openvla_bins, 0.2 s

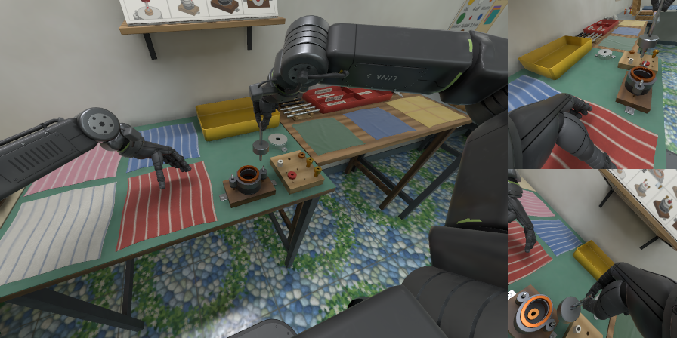R 20 -107 462, -1 69 72, -43 -65 62, 0, tips 13 33 104, 13 47 105, 5 38 52, -9 35 47, -18 35 43. L -213 19 521, 39 87 30, -35 44 -83, 81, tips 13 10 103, 18 -89 104, 3 -90 105, -11 -90 102, -24 -88 86. Base. Head -20 45. Camera 467, 0 -71 -71

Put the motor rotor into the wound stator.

117 136 122 128 124 126 1 128 128 128 128 128 128 128 128 128 128 128 128 128 128 128 128 128 128 128 128 128 255 128 128 128 128 128 128 128 128 128 128 128 128 128 128 128 128 128 128 128 128
